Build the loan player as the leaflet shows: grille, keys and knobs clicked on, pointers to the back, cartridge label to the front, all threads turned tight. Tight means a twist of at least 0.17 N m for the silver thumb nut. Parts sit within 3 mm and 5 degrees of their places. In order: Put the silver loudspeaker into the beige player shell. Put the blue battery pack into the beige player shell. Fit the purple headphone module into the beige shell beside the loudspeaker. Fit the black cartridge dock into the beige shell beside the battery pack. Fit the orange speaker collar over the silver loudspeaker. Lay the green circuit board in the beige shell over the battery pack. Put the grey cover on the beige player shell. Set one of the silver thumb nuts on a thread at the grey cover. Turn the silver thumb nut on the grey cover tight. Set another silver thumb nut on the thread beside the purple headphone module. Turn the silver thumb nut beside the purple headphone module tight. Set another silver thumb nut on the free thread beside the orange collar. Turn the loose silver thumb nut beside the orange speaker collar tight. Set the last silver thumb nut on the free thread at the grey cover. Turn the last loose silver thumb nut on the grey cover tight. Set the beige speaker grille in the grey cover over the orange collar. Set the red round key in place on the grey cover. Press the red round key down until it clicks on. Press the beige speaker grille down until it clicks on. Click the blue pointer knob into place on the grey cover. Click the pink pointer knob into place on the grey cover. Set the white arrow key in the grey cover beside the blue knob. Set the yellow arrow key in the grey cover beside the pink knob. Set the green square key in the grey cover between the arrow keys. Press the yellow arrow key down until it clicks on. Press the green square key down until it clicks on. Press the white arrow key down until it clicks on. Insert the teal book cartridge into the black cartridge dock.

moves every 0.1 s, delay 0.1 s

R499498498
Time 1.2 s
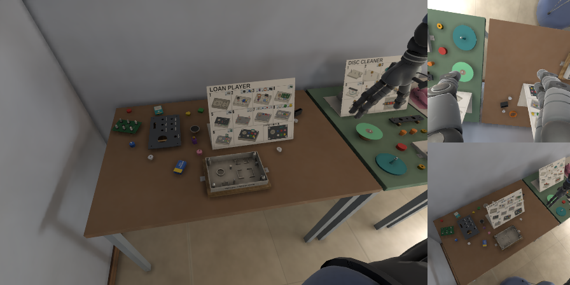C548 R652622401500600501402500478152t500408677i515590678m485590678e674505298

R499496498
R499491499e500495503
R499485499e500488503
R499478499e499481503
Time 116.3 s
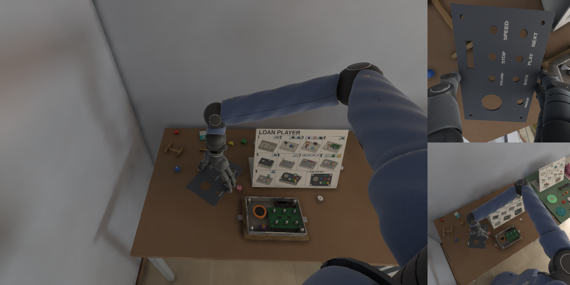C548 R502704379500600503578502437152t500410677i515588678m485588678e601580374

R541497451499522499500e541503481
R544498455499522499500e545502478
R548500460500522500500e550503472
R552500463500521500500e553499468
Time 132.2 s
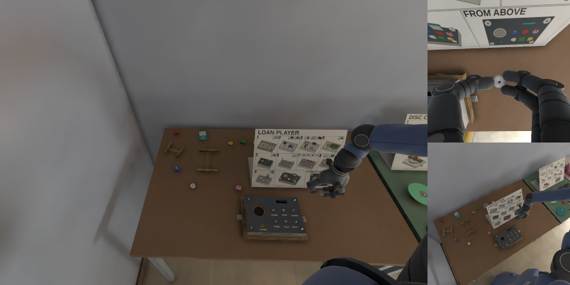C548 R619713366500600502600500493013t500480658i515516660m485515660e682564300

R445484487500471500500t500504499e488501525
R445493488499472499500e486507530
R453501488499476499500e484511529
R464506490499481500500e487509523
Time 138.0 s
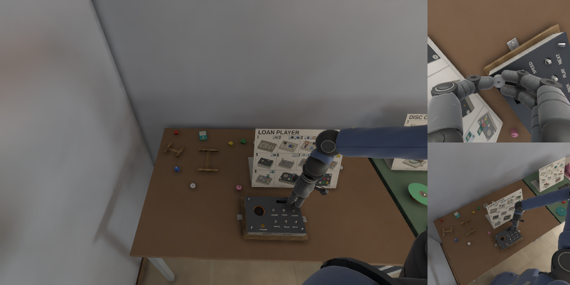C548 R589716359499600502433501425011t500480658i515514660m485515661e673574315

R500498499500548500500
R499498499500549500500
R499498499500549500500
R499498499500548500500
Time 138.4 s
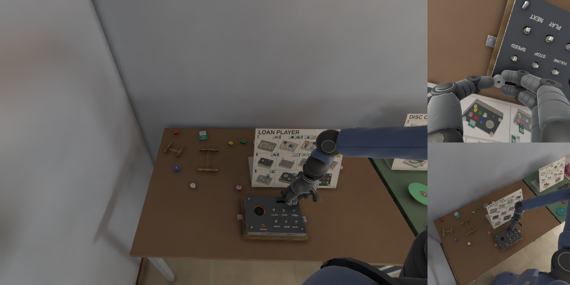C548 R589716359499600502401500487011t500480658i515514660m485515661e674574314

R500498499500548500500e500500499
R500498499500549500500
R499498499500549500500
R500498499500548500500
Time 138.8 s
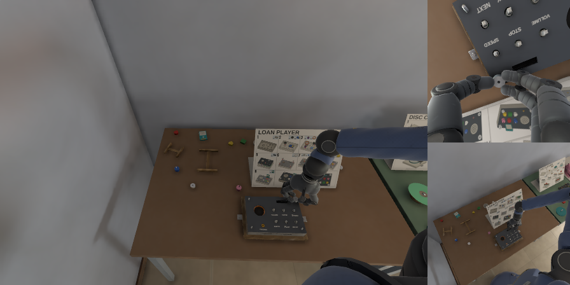C548 R589716359499600502417498555011t500480658i515514660m485515661e674574314

R500498499500548500500
R500498499500549500500e500499500
R500498499500549500500
R500498499500548500500
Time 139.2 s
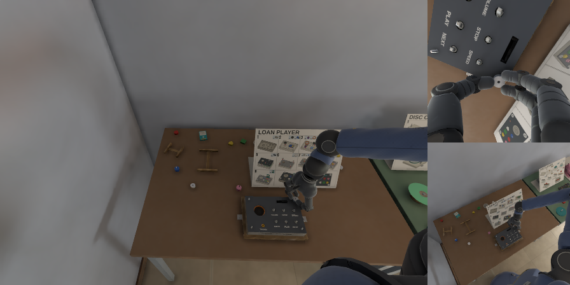C548 R589716359500600502473498596011t500480658i515514660m485515661e674575313

R500498499500548500500
R500498499499548500500
R500498499500533500500
R500498499500513500500
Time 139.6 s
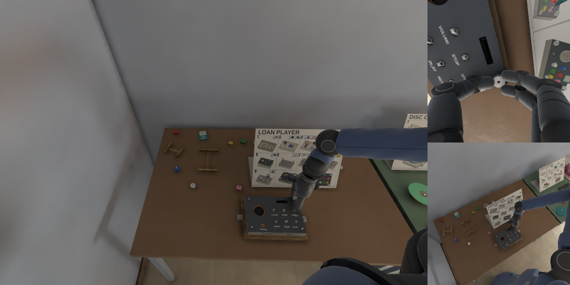C548 R589716359500600502534498594011t500480658i515514660m485515661e674576313

hold
hold
R500498499500496500500t500510495i500491495m500490495
R500498499500490500500t500502499i500498499m500498499
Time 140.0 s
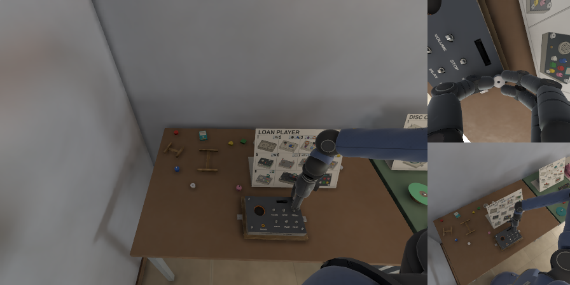C548 R589716359500600502545498589011t500480658i515514660m485515661e674577313

R500498499500475500500t500499500i500501500m500501500
R500498499500460500500t500497500i500503500m500503500e502494500
R500499499500451500500t500496500i500504500m500504500
R499499499500450500500t500495500i500507500m500507500
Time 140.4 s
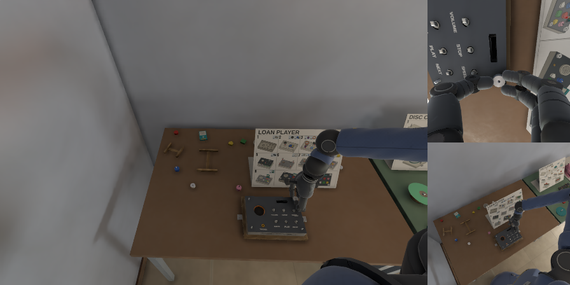C548 R589716359500600502504498600016t500478658i515516661m485516661e674576313

R499499498500450500500i500505500
R499498498500451500500t500499500m500503499
R499498499500451500500t500502500i500501499e500497501
R499498499500451500500
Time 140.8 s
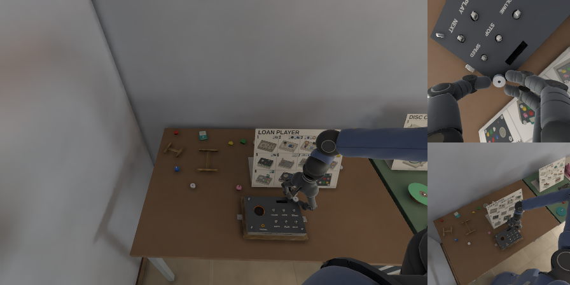C548 R589716359499600502444498583025t500474658i515521661m485522661e674576313

R499499499501451500500t500502500
R499499498501451500500
R499498499500451500500e499497502
R499498499500451499500
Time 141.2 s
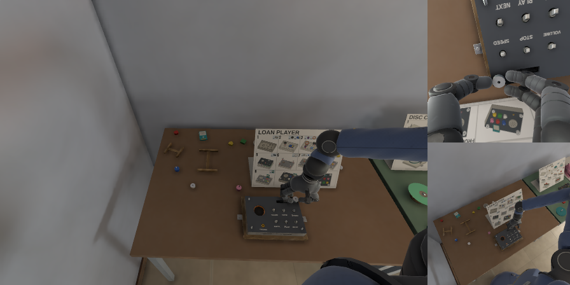C548 R589716359499600502401499516022t500477658i515522660m485522660e674575313

R499499500501451499500
R499499498500451500500
R500498499500451500500e500496501
R500498499500451500500
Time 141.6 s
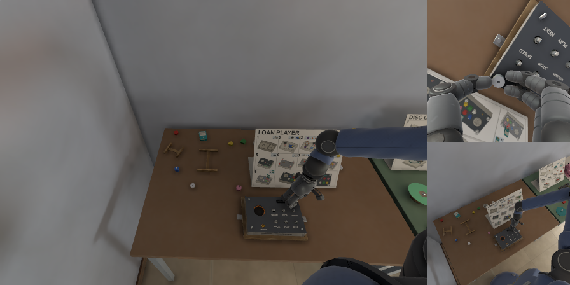C548 R589716359499600502416500446022t500477658i515522660m485522660e674574314

R499499499501452500500
R499499498501451500500
R499498498500451499500
R499498499500451499500e500496503
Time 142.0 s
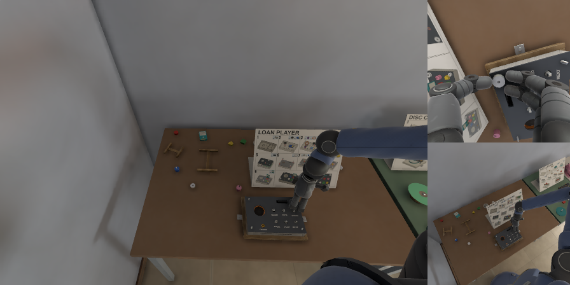C548 R589716359499600502463502407022t500477658i515522660m485522660e674573315

R499499499500451500500
R499498499500451500500
R499498499501451500500
R499498499501451500500
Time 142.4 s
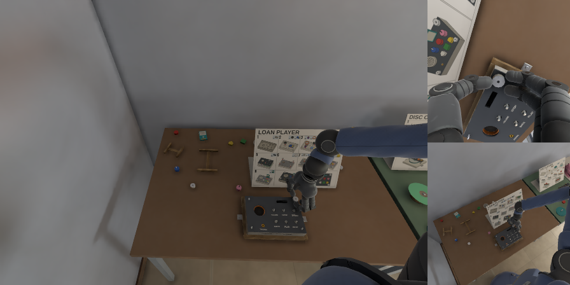C548 R589716359500600502542502409022t500477658i515522660m485522660e673572316

R500499499500451500500e500495502
R499499499500451500500
R499499499500451500500
R499499498501451500500
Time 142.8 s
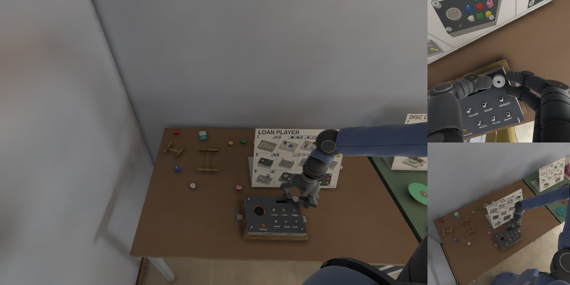C548 R589716359499600502592501460022t500477658i515522660m485522660e673571317

R499498499501452500500
R500498499500452500500e498498502
R500498499500451499500
R499498499501452500500
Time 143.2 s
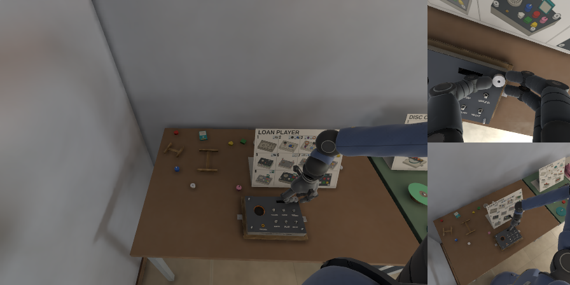C548 R589716359499600502598500521022t500477658i515522660m485522660e673571317

R499499498500467500500
R499499499500486500500
R499499499
hold
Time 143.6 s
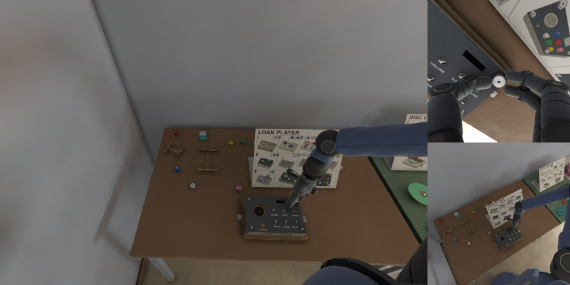C548 R589716359499600502577499564022t500477658i515522660m485522660e673570317

Rt500502500i500498500m500498500
Rt500505500i500495500m500495500
R500499499500501500500
Rt500499500i500495500m500495500
R500499500500502500500i500495500m500495500
R500499500500507500500i500495500m500495500
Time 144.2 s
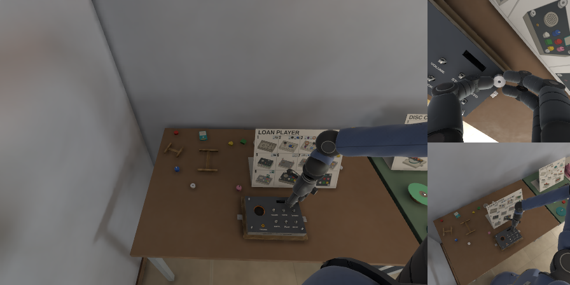C548 R589716359499600502577500564015t500479659i515517660m485517660e673570317

R499498499500514500500i500495500m500495500
R499498498500526499500t500503499i500499499m500499499e500499501
R499499498500539499500t500510495i500495496m500494496
R499499499500547500500t500516492i500491494m500490493
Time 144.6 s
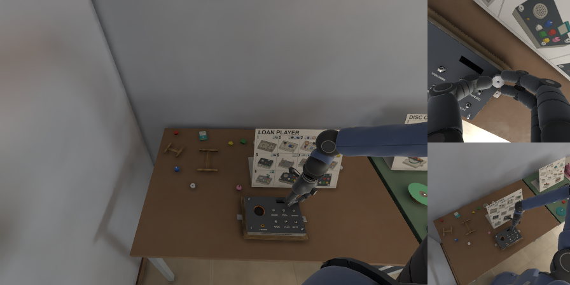C548 R589716359500600502589500545013t500477659i515513660m485514661e673570317

R499498499500549500500t500517491i500488493m500487492
R499498499500548500500t500517491i500486493m500485492e502500498
R499498499500548500500
R499498499500548500500
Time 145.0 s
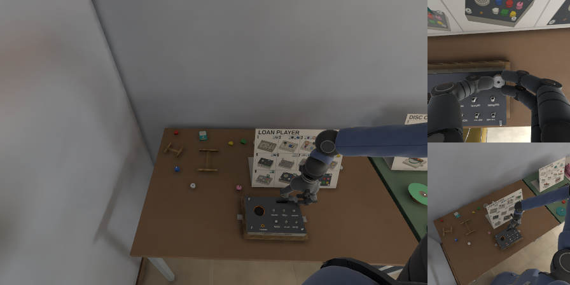C548 R590716359500600502599500486011t500480658i515514660m485514660e673571317

R499499499500549500500m500484491
R499499499501549500500
R499499499501548500500e501500498
R499499500500548500500
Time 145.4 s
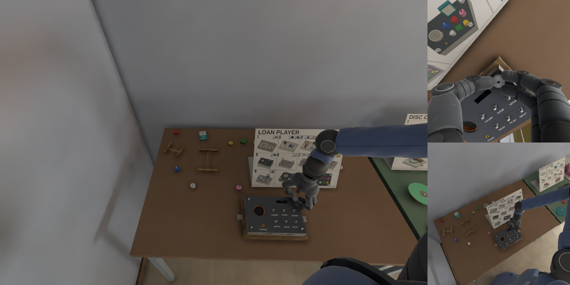C548 R589716359500600502559502419011t500480658i515514660m485514661e673572316

R499499500500548501500
R499499499500549501500
R500499499500549500500
R500499499500548500500e501499499
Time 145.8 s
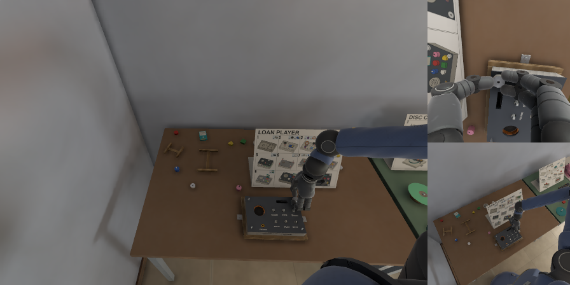C548 R589716359499600502492502400011t500480658i515514660m485514661e673573315

R500499499500548500500
R500499499500549500500
R500499499500549500500
R500499499500548499500
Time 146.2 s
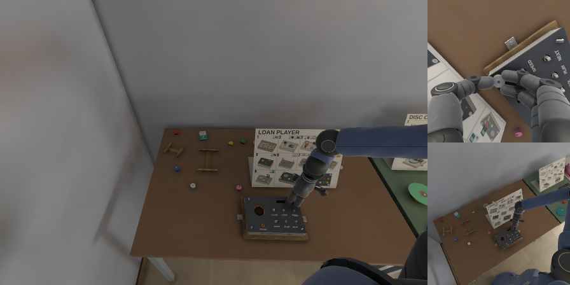C548 R589716359499600501429500430011t500480658i515514661m485514661e674573315

R500499499500548499500
R500499499501549500500e501499498
R500499499501549500500
R500499499500548500500
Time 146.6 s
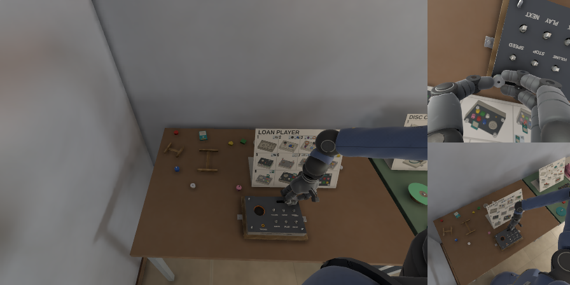C548 R589716359500600501401500484011t500480658i515514661m485514661e674574314

R500499499500548500500
R500498499500549500500
R500498499500549500500t500516491i500485491m500483489
R500499499500548500500e500499500
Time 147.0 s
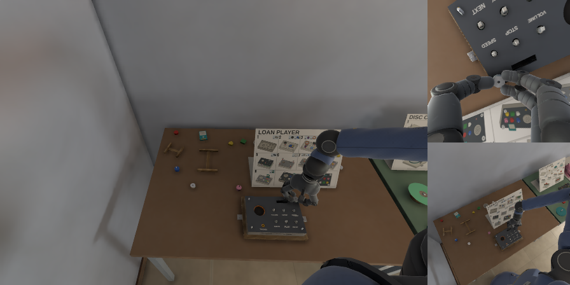C548 R589716359499600502420498560011t500480658i515514661m485514661e674575313

R500498499500548500500
R500498499499549500500
R500498499499548500500
R500498499500548500500
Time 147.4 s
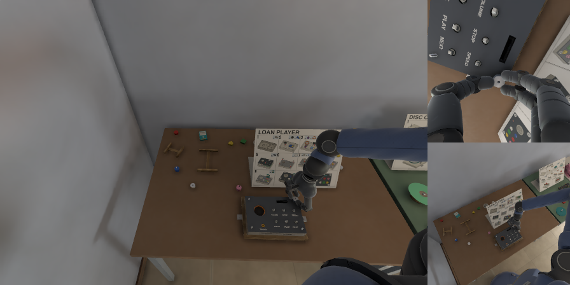C548 R589716359499600502479498598011t500480658i515514661m485514661e674575313

R500498499500548499500
R500498498500536500500e500498500
R500498498500517500500
hold
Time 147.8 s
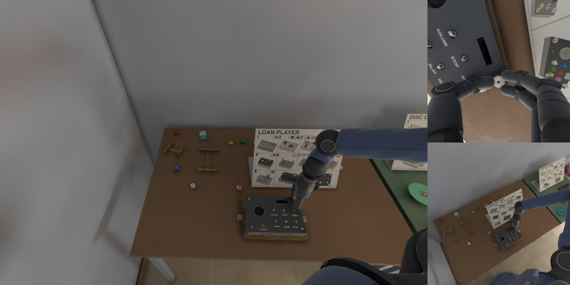C548 R589716359500600502542498591011t500480658i515514661m485514661e674576313

hold
R500498498500496500500t500511495i500489494m500488493
R500498498500490500500t500503498i500497498m500496498
R500499498500475500500t500499500i500501500m500501500
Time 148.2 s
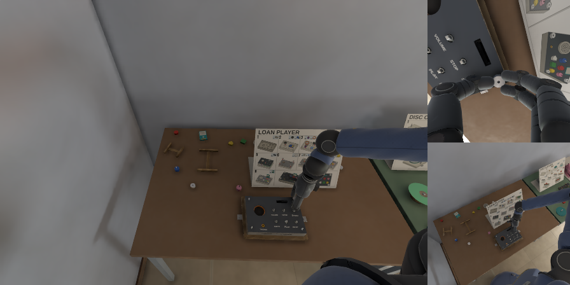C548 R589716359499600502544498590011t500480658i515514661m485514661e674576313

R500499498500461500500t500498500i500502500m500503500
R500499499500453500500t500496500i500504500m500504500
R499499499500451499500t500495500i500505500m500506500
R499499499500451499500t500496500i500506499m500506499
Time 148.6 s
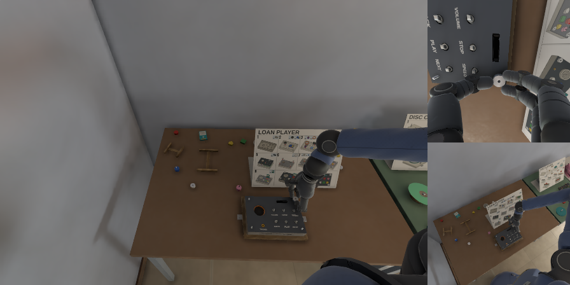C548 R590716359499600502497498600016t500478658i515517661m485517661e674576313

R499498499500452500500t500499500m500504499e500496501
R499498499500452500500t500502500i500502499
R499498499500452500500
R499499498500453500500
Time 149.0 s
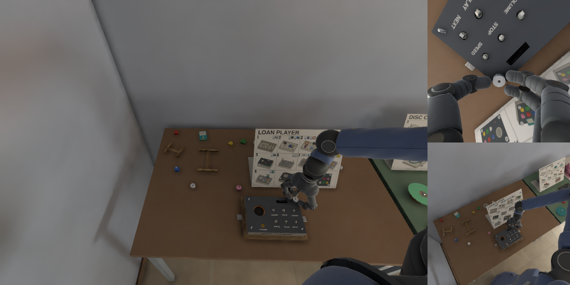C548 R589716359499600502432498573024t500475658i515522660m485522660e674575314

R499498499501453500500
R499498499501452500500m500499500e500496501
R499499499500452500500
R499499499500452500500
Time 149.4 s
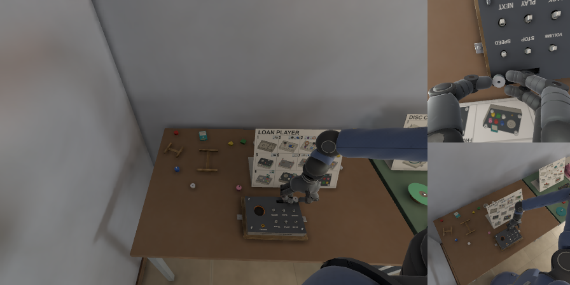C548 R589716359499600502401499512023t500477658i515522660m485522660e674575314

R500499498500452499500
R499498499501452499500
R499498499500452500500e500497501
R499499499500452500500
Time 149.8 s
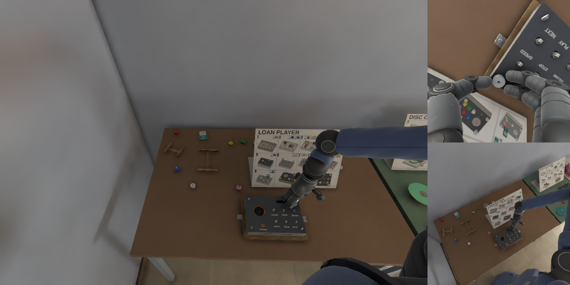C548 R589716359500600502417501445022t500477658i515522660m485521660e674574314

R499498499500453500500
R499499498500453500500e500497501
R500498499501452500500
R499498499501452500500
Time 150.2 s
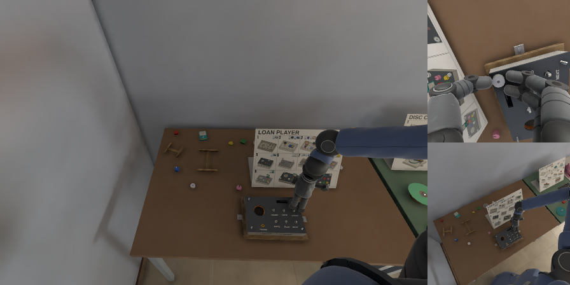C548 R589716359499600501472501404022t500477658i515522660m485521660e673573315

R499498499500452500500
R499499499500453500500
R499499499501452500500e499496502
R499499499501452500500
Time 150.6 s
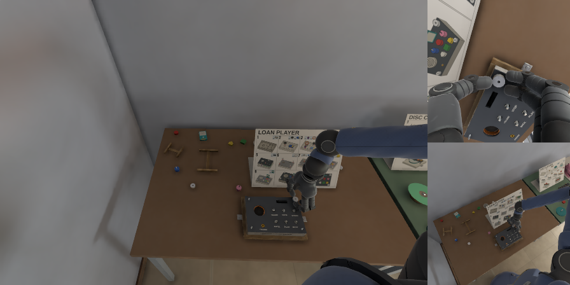C548 R589716359499600501541502409022t500477658i515522660m485521660e673573316

R499498499501453500500
R500498498500453499500
R500498498500452499500
R499499499500452500500e499497502
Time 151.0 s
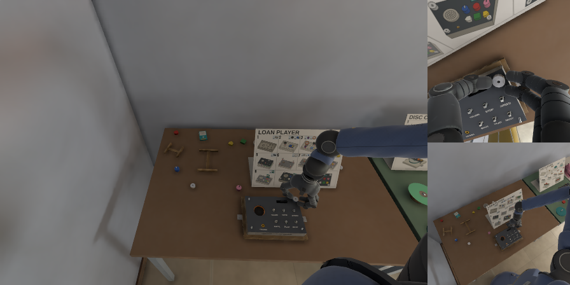C548 R589716359500600502590501457022t500477658i515522660m485521660e673571316

R499499499500452500500
R499498500500452500500
R499498499500452500500
R499498499501456500500
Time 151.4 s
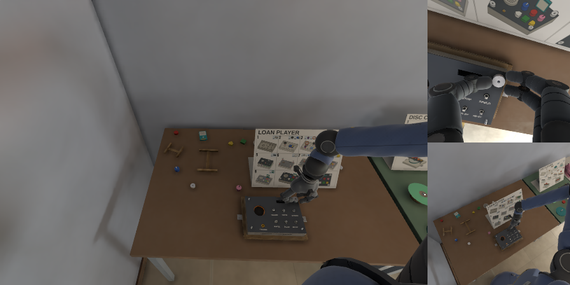C548 R589716359500600502597500526022t500477658i515522660m485521660e673571317

R499499498501472500500
hold
hold
R500498499500500500500
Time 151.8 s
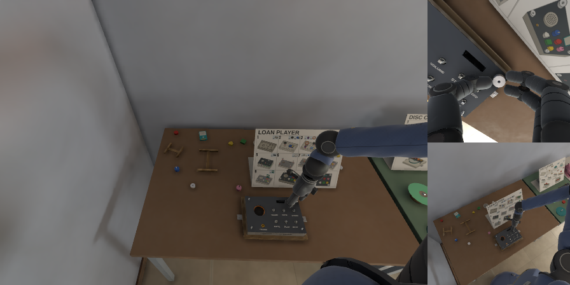C548 R589716359499600502577499564022t500477658i515522660m485521660e673571317

hold
hold
R499499499t500504500i500496500m500496500
R499499499500501500500t500505500i500495500m500495500
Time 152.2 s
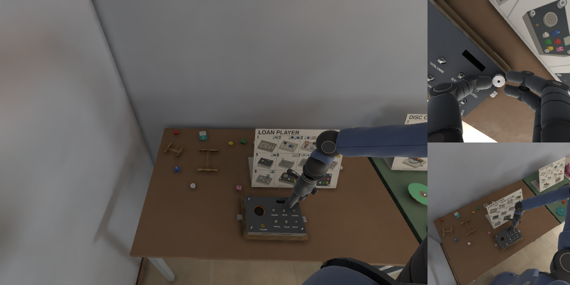C548 R589716359499600502577499564022t500477658i515522660m485521660e673571317

R499499499500502500500m500495500
R500499499500503500500t500498500i500495500m500495500
R500499500500508500500i500495500m500495500e499497502
R500499500500515500500i500495500m500495500
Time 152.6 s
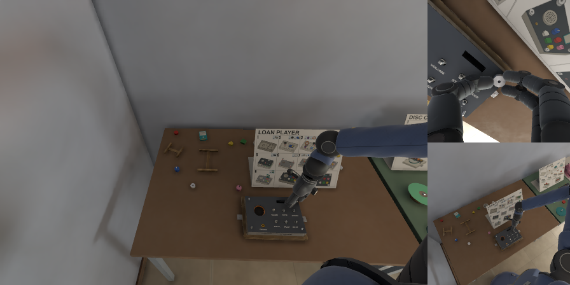C548 R590716359499600502579499561015t500478659i515516660m485515660e673571317

R499499499500529500500i500501500m500495500
R499499498500541500500t500508497i500497498m500496497
R498498498500547500500t500514493i500492495m500491494
R499498499500548500500t500518490i500487493m500487491
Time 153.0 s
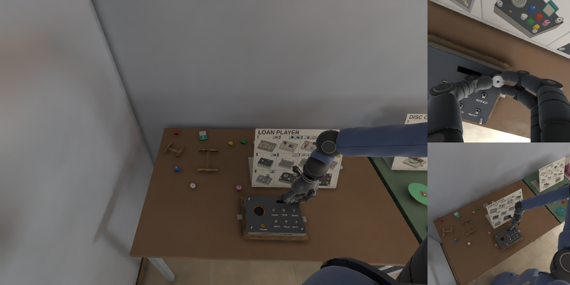C548 R589716359499600502598500518012t500479658i515514660m485513661e673570317

R499498499500549500500t500516491m500486491
R499498499500549500500t500517491i500485493m500485491e500499500
R499498499500548500500
R499498499500548500500
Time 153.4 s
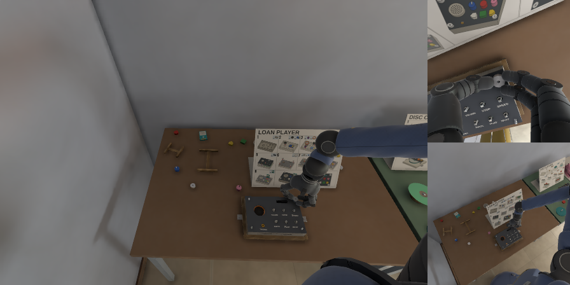C548 R589716359500600502586501449011t500480658i515515660m485514661e673571316

R500499499500548500500i500485492m500484490
R500499499500548500500
R500499499500549500500
R500499499500549501500e501499498
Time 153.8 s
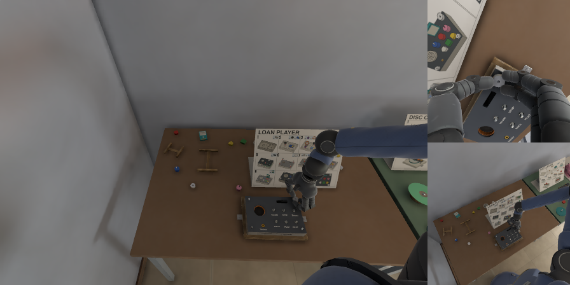C548 R589716359500600502532502405011t500480658i515515660m485513661e673573316

R500499499500548501500
R500499499500548500500
R500499499500548500500
R500499499500549500500
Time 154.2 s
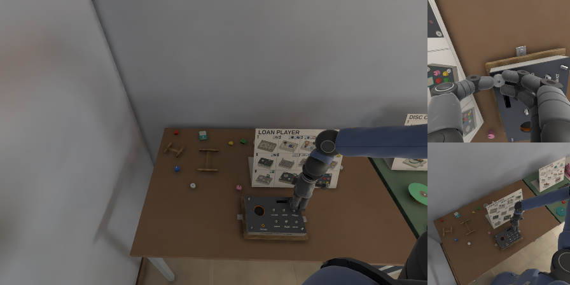C548 R589716359500600502463502407011t500480658i515515660m485513661e673573316

R500499499500549500500
R500498498500548500500e502500497
R500498498500548500500
R500498498500549500500
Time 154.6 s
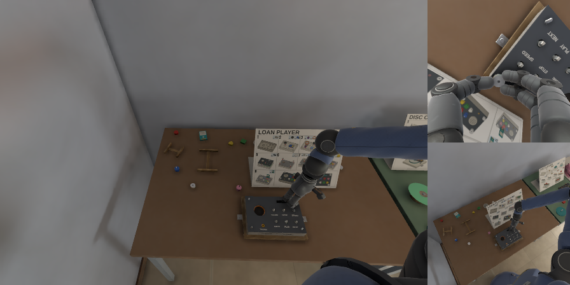C548 R589716359500600501411500454011t500480658i515515660m485514661e673574315

R500498498501549500500
R500498498501548500500e500500498
R500498498500548500500
R500498499500548500500m500483489
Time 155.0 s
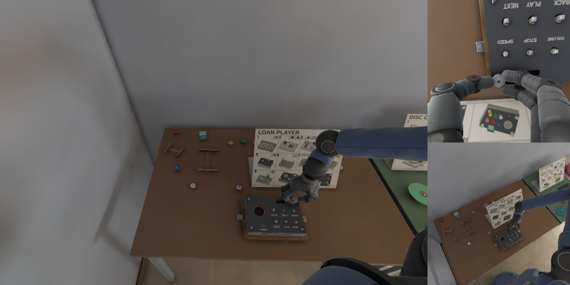C548 R589716359500600502403499523011t500480658i515515660m485514661e674575314

R500498499500549500500
R500498499500549500500
R500498499500548500500e500499500
R500498499500548500500
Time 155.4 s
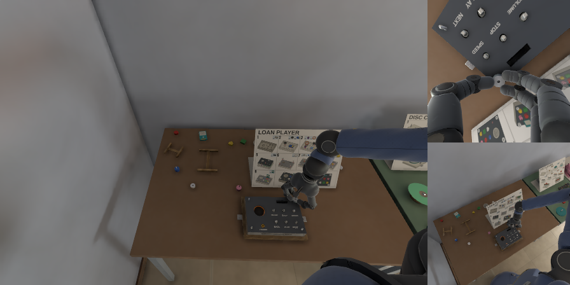C548 R589716359499600502435498576011t500480658i515515660m485514661e674576313

R499498499500548500500
R499498499500548500500
R499498499500548500500
R499498499500548500500
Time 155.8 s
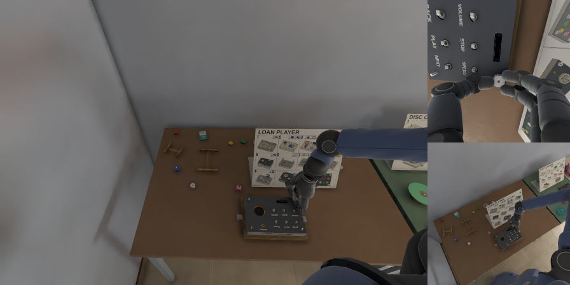C548 R589716359499600502509498600011t500480658i515515660m485513661e674576313

R499498499500533500500t500516491m500483488
hold
R499498499500502500500t500515493
Rt500512495i500488494m500486491
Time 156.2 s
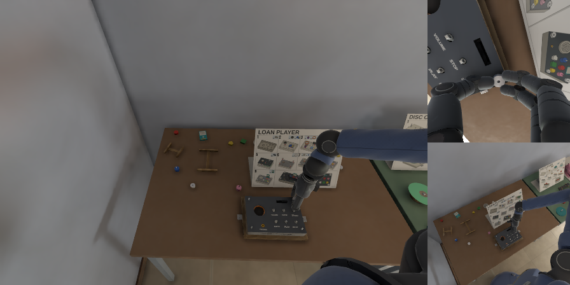C548 R589716359499600502545498589011t500480658i515515661m485513661e674577312

Rt500509496i500490495m500489492
R499498499500497500500t500504498i500496498m500495497
R499499499500493499500t500499500i500501500m500501500e499497503
R499499499500479499500t500498500i500502500m500502500
R499499499500463500500t500497500i500503500m500504500
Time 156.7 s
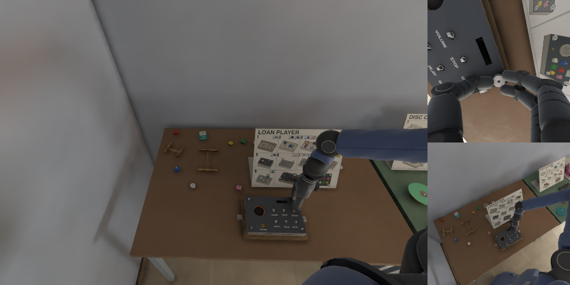C548 R589716359500600502538498592013t500479659i515515661m485514662e674577313

R500499499500453500500t500496500i500505500m500505500
R500498499500451500500t500496500i500505500m500508500
R499498499500451500500m500506499e499497502
R499499499500451499500t500501500m500503499
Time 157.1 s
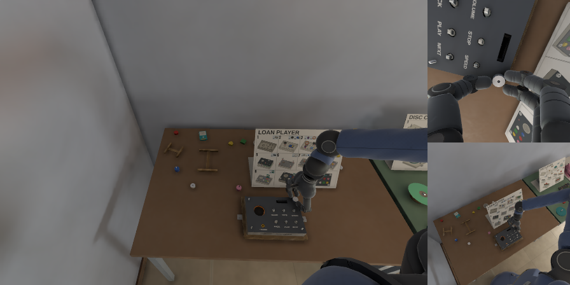C548 R589716359499600502481498598022t500475659i515520661m485519661e674576313

R499498499500451499500t500502500i500501499
R499498498500451500500
R499498499500451500500
R500499499500451500500t500501500m500499500e501496501
